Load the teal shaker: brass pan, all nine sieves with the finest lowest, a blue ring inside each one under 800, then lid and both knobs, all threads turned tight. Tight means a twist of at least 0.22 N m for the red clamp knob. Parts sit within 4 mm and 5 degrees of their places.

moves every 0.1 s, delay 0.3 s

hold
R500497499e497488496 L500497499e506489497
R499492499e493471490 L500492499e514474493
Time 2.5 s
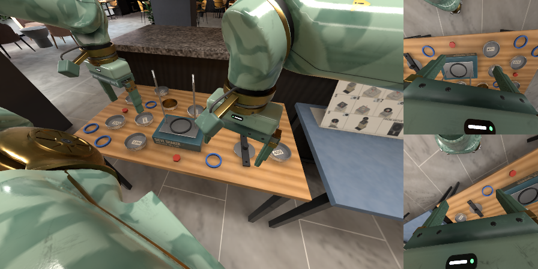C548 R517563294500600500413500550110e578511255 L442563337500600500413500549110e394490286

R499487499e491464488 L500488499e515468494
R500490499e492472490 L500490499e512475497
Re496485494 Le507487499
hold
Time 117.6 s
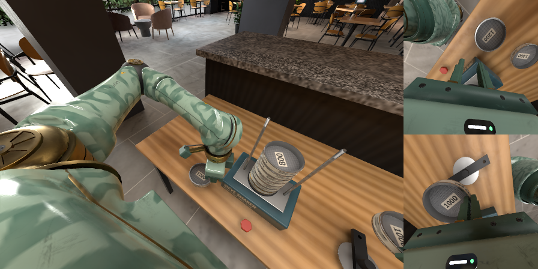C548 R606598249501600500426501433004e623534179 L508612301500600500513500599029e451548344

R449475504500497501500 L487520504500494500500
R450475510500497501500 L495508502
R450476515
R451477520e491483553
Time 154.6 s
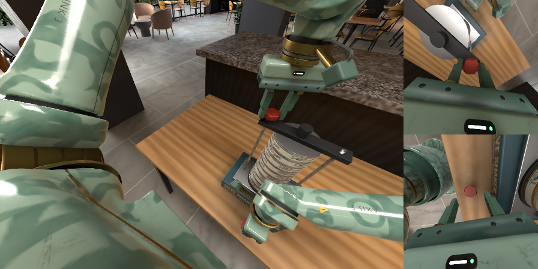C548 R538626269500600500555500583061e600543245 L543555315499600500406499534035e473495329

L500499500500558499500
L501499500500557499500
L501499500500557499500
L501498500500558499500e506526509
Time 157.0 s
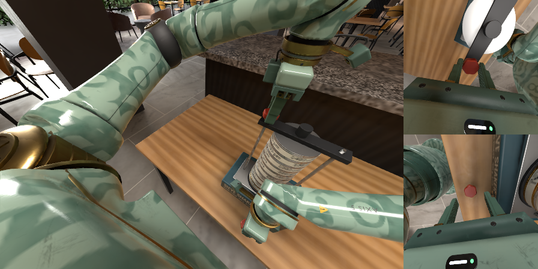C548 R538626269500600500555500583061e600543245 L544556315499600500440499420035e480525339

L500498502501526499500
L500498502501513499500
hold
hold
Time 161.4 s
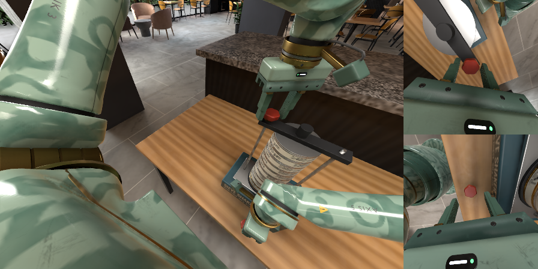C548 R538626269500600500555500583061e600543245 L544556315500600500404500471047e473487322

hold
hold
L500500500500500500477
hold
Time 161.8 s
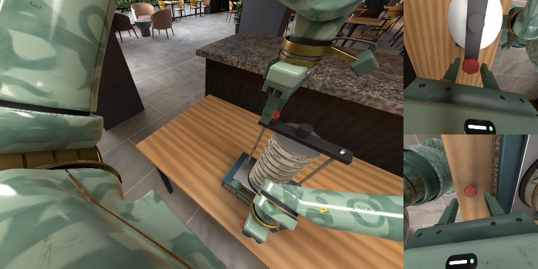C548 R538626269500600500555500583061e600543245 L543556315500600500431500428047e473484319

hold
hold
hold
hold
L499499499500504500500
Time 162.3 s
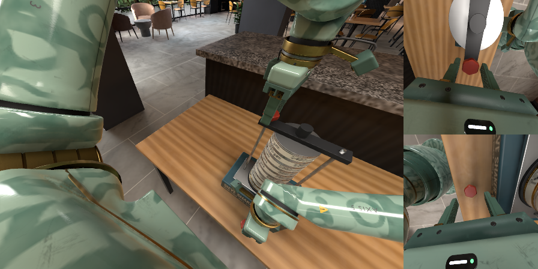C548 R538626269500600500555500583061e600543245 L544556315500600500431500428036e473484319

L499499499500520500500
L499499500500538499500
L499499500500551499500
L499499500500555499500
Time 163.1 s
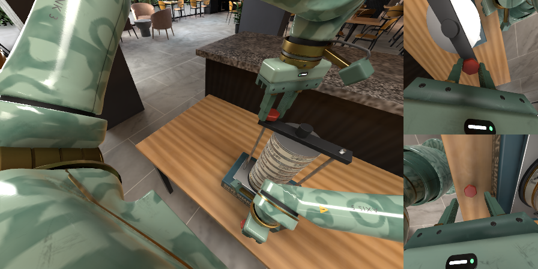C548 R538626269500600500555500583061e600543245 L543556315499600500400499497035e473493327

L500498500500558499500
L500498500500558499500
L501498500500557499500
L501498500500558499500
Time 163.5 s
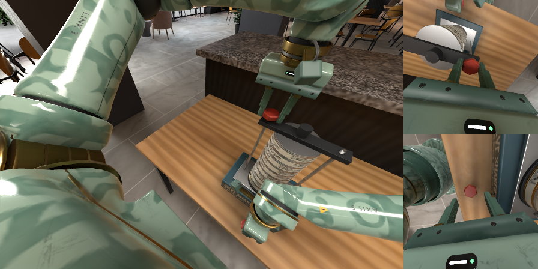C548 R538626269500600500555500583061e600543245 L543556315499600500439499579035e474503333

L501498500499558499500e505525509
L501498500499558499500
L501498500499557499500
L501498500500558499500e507526505
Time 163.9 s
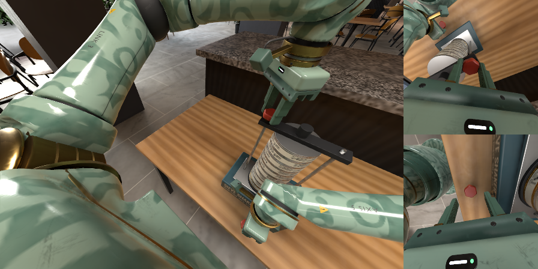C548 R538626269500600500555500583061e600543245 L543556315499600501518500598035e476512337

L501498500500558499500
L500498500500558499500e504514502
L500498500500558499500e501501500
L500498499500557500500e498497500
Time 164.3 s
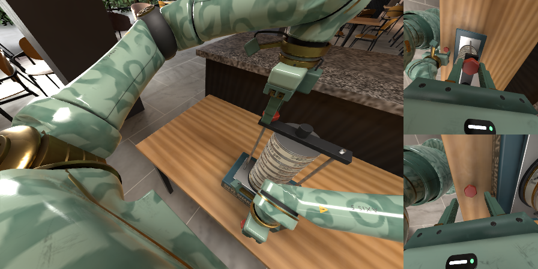C548 R538627269500600500555500583061e600543245 L543556315500600500585500553035e478522339

L500498499500557500500e499499500
L500498499500558500500e500500500
L500498500500559499500e500500500
L499498500500558499500e500500500
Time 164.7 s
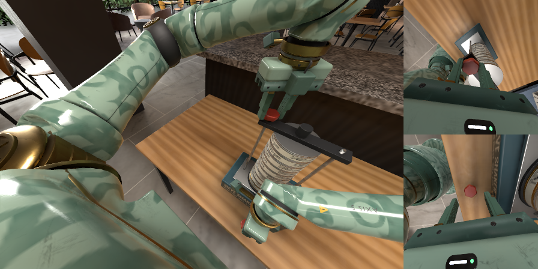C548 R538626269500600500555500583061e600543245 L543556315500600500599500484035e479523339

L499498500500558499500e501501500
L499498500500559499500e500499500
L499498500500559499500e499498500
L499498500500558499500e499499500
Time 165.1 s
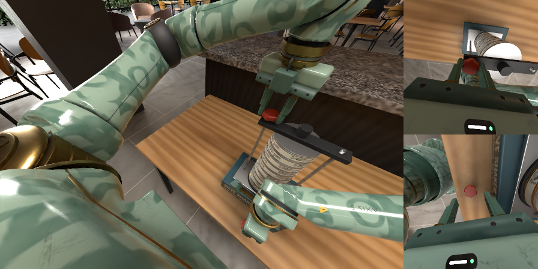C548 R538627269500600500555500583061e600543245 L544556315500600500555500416035e479524339

L499498500500558499500e500500500
L499498501500558499500
L499498501501557499500
L499498501501556499500
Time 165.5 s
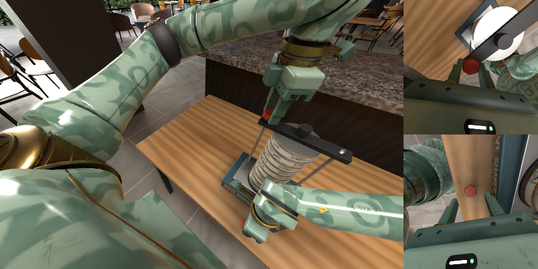C548 R538627269500600500555500583061e600543245 L544557315500600500474500404035e479523339

L499498501501551499500e504510500
L499498502501543499500
L499498502500526499500
L500498502500510499500
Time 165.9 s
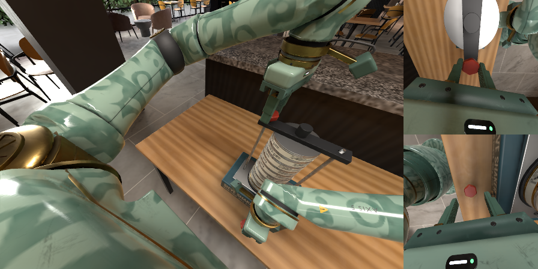C548 R538626269500600500555500583061e600543245 L543556314499600500412499453035e481529339

hold
hold
L499498502501499499511
hold
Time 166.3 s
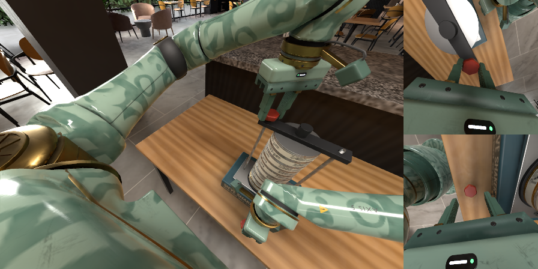C548 R538626269500600500555500583061e600543245 L544556314499600499401499483035e482531339

hold
hold
L500500499500498500500
L500500499500488500500
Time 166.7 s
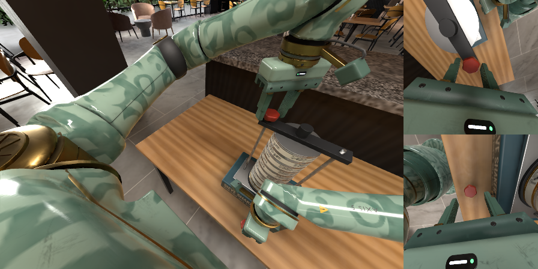C548 R538626269500600500555500583061e600543245 L543556315500600500401500483046e482530339

L500500499500475500500
L500499499500460500500
L500499499499449500500
L499499499499444500500
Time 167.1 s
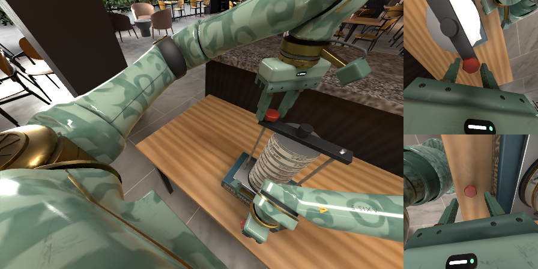C548 R538626269500600500555500583061e600543245 L543556315500600500404500472046e481529339

L499499500500442500500
L499499500500442500500
L500499499500443500500
L500499499500442500500
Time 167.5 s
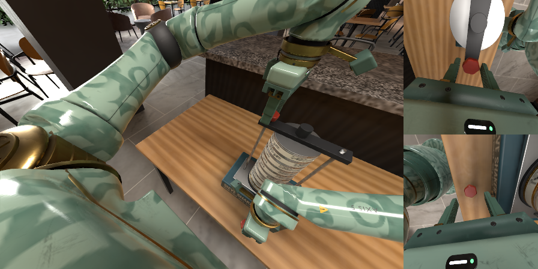C548 R538626269500600500555500583061e600543245 L543556315500600500457500410046e478520338

L500499499500443500500
L500499499500443500500
L499499499500442500500
L499499499500442500500
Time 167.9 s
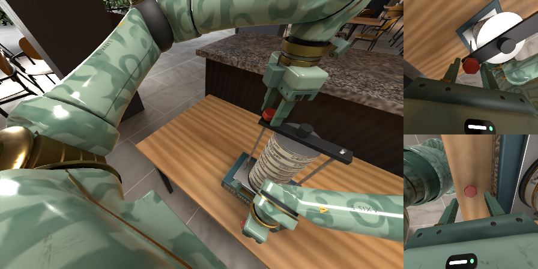C548 R538626269500600500555500583061e600543245 L544556315500600500538500407046e475510336

L500499499500443500500
L500499499500442500500
L500499499500443500500
L499500499500442500500e497476485
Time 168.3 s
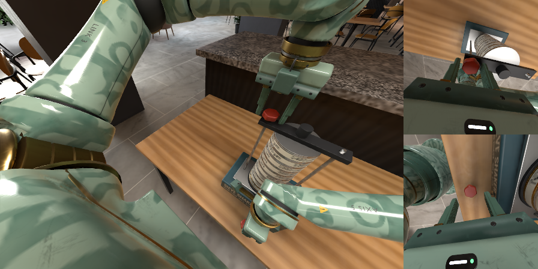C548 R538626269500600500555500583061e600543245 L543556315500600500594500466046e473501332

L499500499500442500500
L500499499500443500500e499484488
L500499500500445500500e500495496
L500499500500463500500
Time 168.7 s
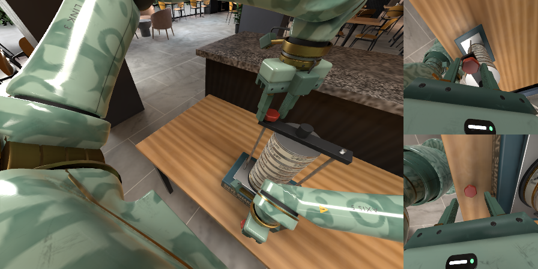C548 R538626269500600500555500583061e600543245 L543556315500600500589500546046e473492327

L499499500500482500500
L499499499500495500500
hold
L500500500
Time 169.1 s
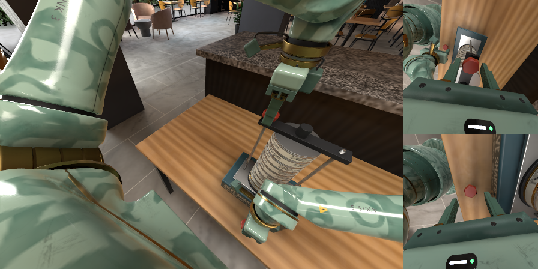C548 R538627269500600500555500583061e600543245 L544556315500600500552500585046e473490325

L500500500500500500477
hold
hold
hold
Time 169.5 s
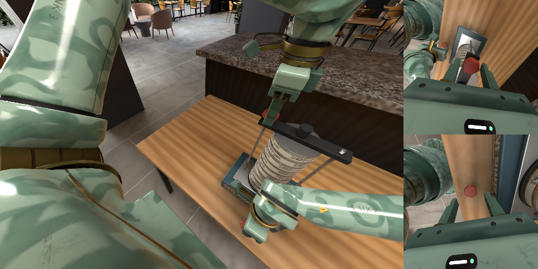C548 R538627269500600500555500583061e600543245 L544556315500600500550500587035e473490325

L500499499500502500500
L500499499500512500500
L500499499500525500500
L500499499500541500500
L500499499500551500500
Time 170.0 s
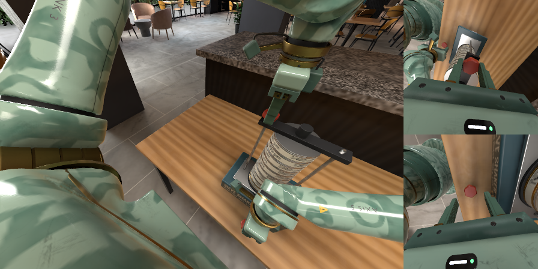C548 R538626269500600500555500583061e600543245 L544556315500600500552500585035e473491325

L500499499500557499500
L500499500500558499500
L500499500500557499500e502521511
L500499500500558499500
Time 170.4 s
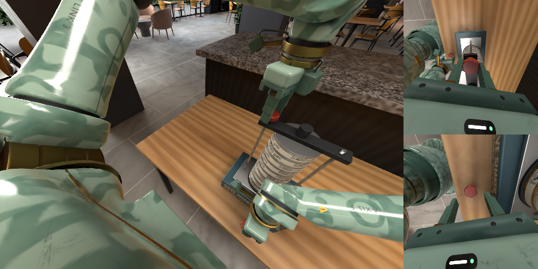C548 R538626269500600500555500583061e600543245 L543556315500600500596500529035e473499331

L500499500500557499500
L500499500500558499500
L500499500500558499500
L500499500500558499500
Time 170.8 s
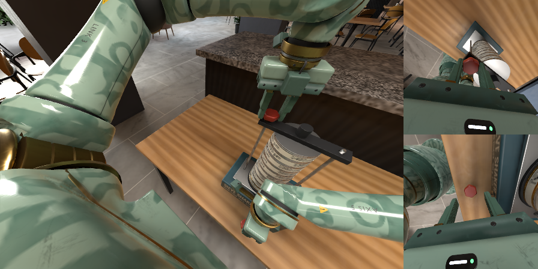C548 R538626269500600500555500583061e600543245 L543556315499600500586501450035e475508335

L500498500500558499500
L500498500500558499500
L500498500500557499500
L500498500500557499500e504515502
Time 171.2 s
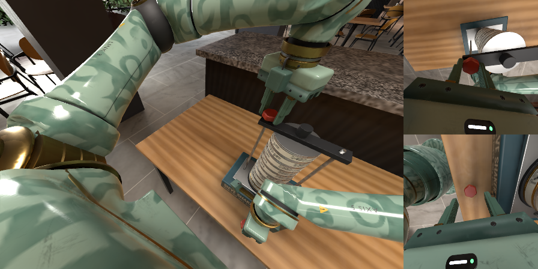C548 R538626269500600500555500583061e600543245 L543556315499600500520500402035e477518338

L500498500500558499500e502508501
L500498500500559499500
L500498501500558500500
L500498501500555500500
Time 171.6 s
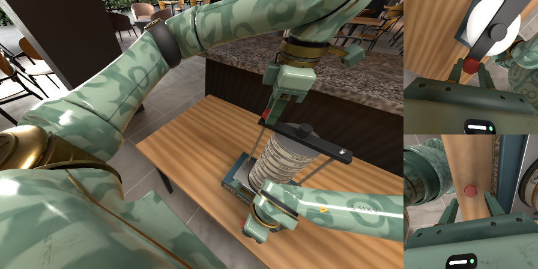C548 R538626269500600500555500583061e600543245 L543556315500600500442500419035e479524339

L500498501500537499500
L500498501500518499500
hold
hold
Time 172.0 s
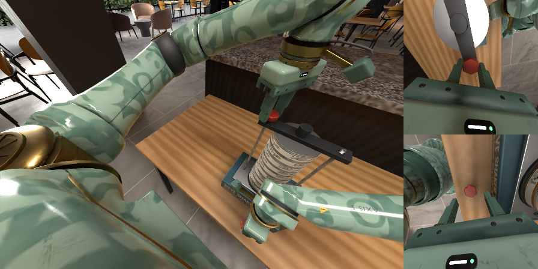C548 R538626269500600500555500583061e600542245 L543556315499600500403499474035e482530339

L500498501500500499515
hold
L499500499500500500500
hold
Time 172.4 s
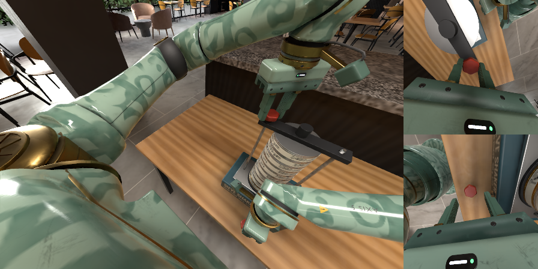C548 R538626269500600500555500583061e600543245 L543556315500600500402500483039e482531339

R500502499 L500498499500499500500
R500512499 L500489500500494500500
R501524498 L499479500500489500500
R501527498500499500500 L496475501500485500500
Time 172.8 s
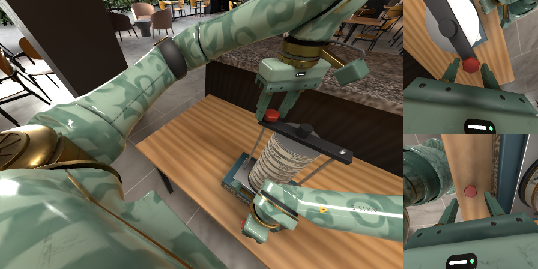C548 R538627269500600500555500583061e600543245 L543556315500600500402500483050e482531339

R501524498 L491479504500483500500
R500521499 L481492511500481500500
R499518500 L473506518500481500500
R500511500 L469514521500481500500
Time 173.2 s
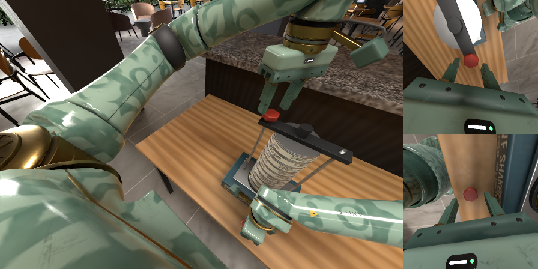C548 R539635269500600500555500584061e599549245 L543548316500600500406500467050e479521338

R500503500500500500460 L469517520500482500500
R500499500500500500460 L470519518500482500500
R500499500500500500460 L470522516500481501500
R500500500500500500464 L471525515500481501500
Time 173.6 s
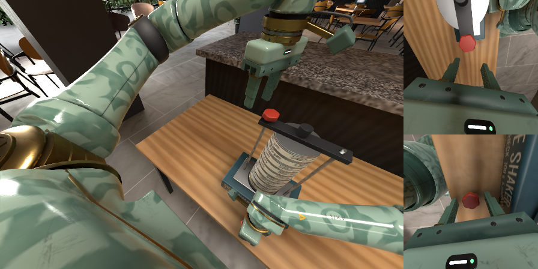C548 R539642268500600500555500584061e598553245 L532551323500600500418500443050e465523342

L472528513500481500500
L473531511500481500500
R499497500 L474532510500481500500
R500483500 L475533510500482500500
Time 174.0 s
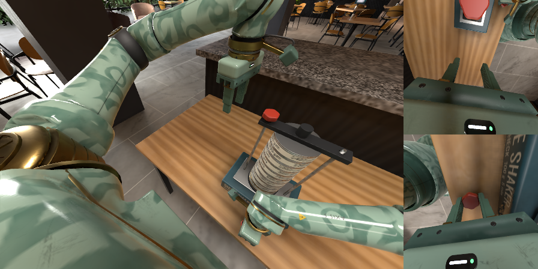C548 R539642268500600500555500584036e598553245 L518563330500600500439500421050e451530344

R500467499500499500500 L475533509500482500500
R502453498500494500500 L474533509500482500500
R504446498500488500500 L474533509500481500500
R507443498500483500500 L474534510500481500500
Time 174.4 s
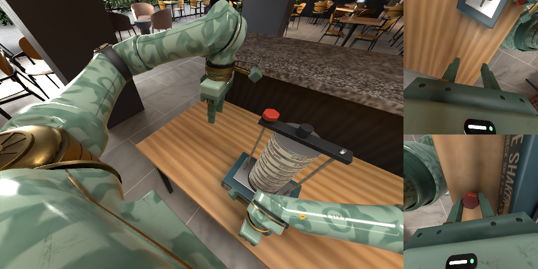C548 R539637269500600500554500584036e600548245 L509575334500600500459500409050e438539343

R508443497499481500500 L474534510500481500500
R508443497499480500500 L474534509500482500500
R508443497499480500500 L475532509500482500500
R508443497499480500500 L479527507500485500500
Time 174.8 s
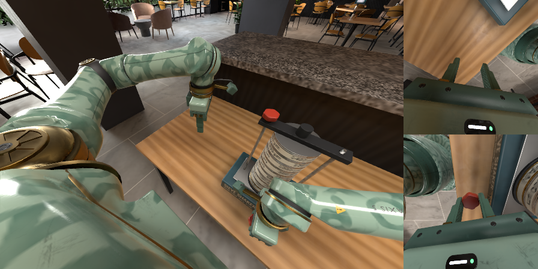C548 R542613268500600501535499594036e603530241 L497591339500600500489500401050e425545339

R508443497499481500500 L485519505500489500500
R508442497500480500500 L491510503500494500500
R508444497499480500500 L497503501
R509445499499480500500
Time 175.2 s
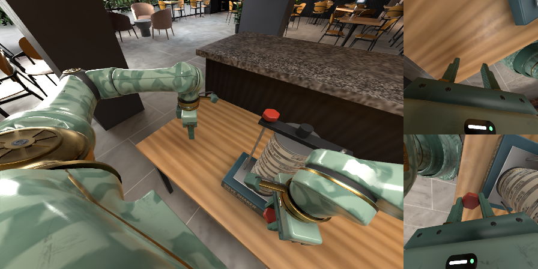C548 R545589267500600501508499600036e606513232 L488603342500600500510500401050e416548335

R510447501499480500500
R513454506500481500500
R517460511500481500500
R521468517500480500500
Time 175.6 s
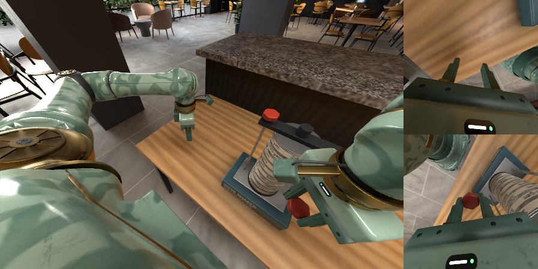C548 R548569266500600500483500599036e606501222 L487604342500600500512500401050e415548335

R524475522500480499500
R526483527500481499500
R529488531500481499500
R531494533500482499500
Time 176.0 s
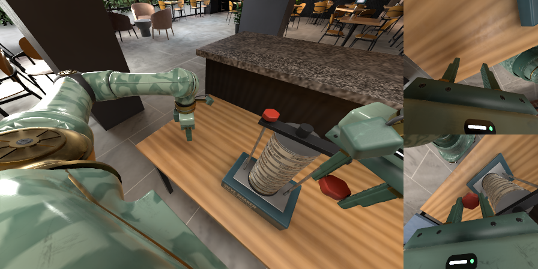C548 R556554272499600500456499590036e605496218 L487604342500600500512500401050e415548335

R530497533500483499500
R526499529500485500500
R521499524501486500500
R512500514501481499500
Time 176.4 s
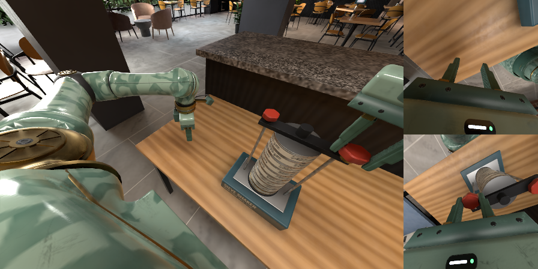C548 R569550286500600499432500573036e602496222 L487604342500600500512500401050e415548335

R504500505501474499500
R500500500501477499500
R500499499500485500500
R500499499500493500500
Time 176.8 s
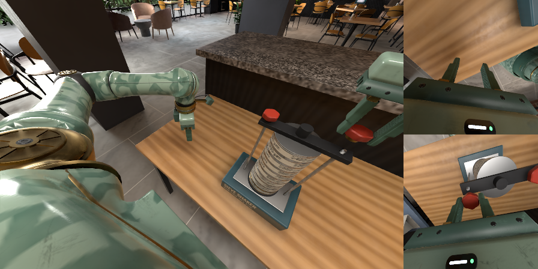C548 R575549293500600500417500556036e601497225 L487604342500600500512500401050e415548335

hold
hold
R497504494
R495508489
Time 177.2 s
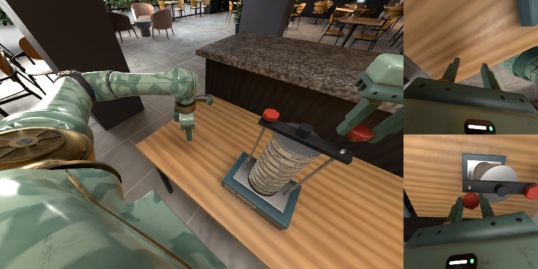C548 R575549293500600500408500539036e601497225 L487604342500600500512500401050e415548335

R495509489
R497508493
R498507497
R499507499
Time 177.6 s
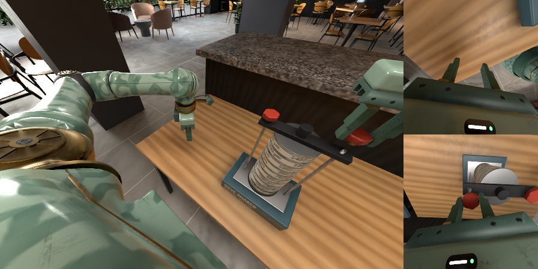C548 R574552290500600500408500539036e603497223 L487604342500600500512500401050e415548335

R500507499
R500506499
hold
R499504499
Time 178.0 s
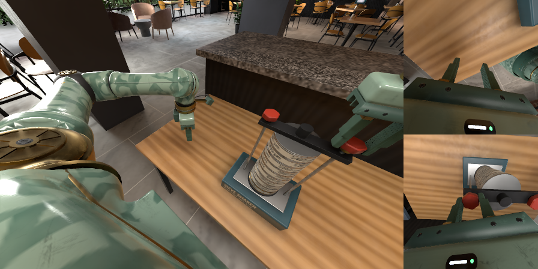C548 R573555289500600500408500539036e604499223 L487604342500600500512500401050e415548335

hold
hold
R499503499499519500500
R499502499499539500500
R499501499500552500500
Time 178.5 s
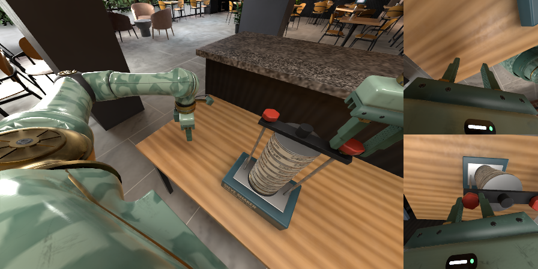C548 R573555289500600500408500539036e604499223 L487604342500600500512500401050e415548335

R498501499500557500500
R498501499500558501500e499499501
R498501499500559501500
R498501499500558500500
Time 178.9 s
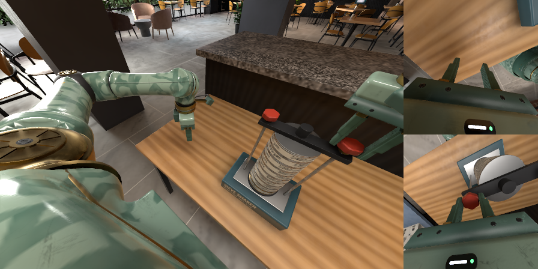C548 R573555289500600500451500587036e604499224 L487604342500600500512500401050e415548335

R499501499500559501500
R499501500500558501500
R499501500500559500500
R499501500500559500500
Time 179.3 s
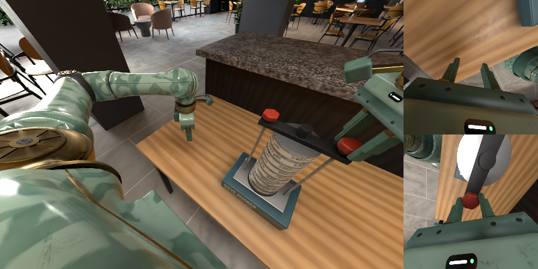C548 R573555289500600500541500591036e604499224 L487604342500600500512500401050e415548335

R499501500500559500500
R499501500500559500500
R499501500500558500500
R499501500500559500500
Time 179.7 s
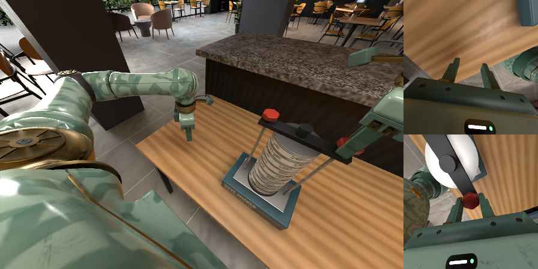C548 R573555289500600500595500531036e604500224 L487604342500600500512500401050e415548335

R499501499500559500500
R499501499500559500500
R499500499500559500500
R499500499500559500500
